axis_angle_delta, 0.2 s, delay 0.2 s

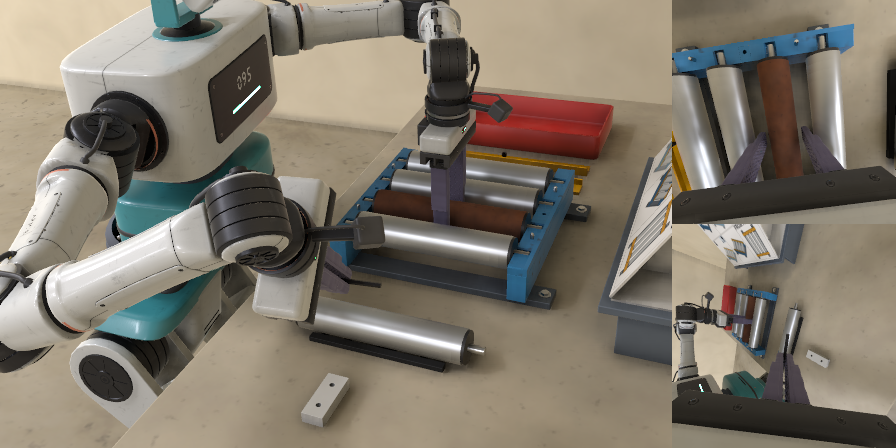R 400 -346 235, 0 71 -71, 0 -71 -71, 5. L 429 98 65, 0 1 -100, -12 -99 0, 64. Base. Camera 677 -1054 755, -31 80 -51, 95 32 -8

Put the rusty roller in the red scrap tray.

right position: 0.0 0.0 0.0; gripper: 0.0
left position: 0.0 0.0 0.2; rotation: 0.75 0.47 0.47 0.1; gripper: 4.0
base: 0.0 0.0 0.0
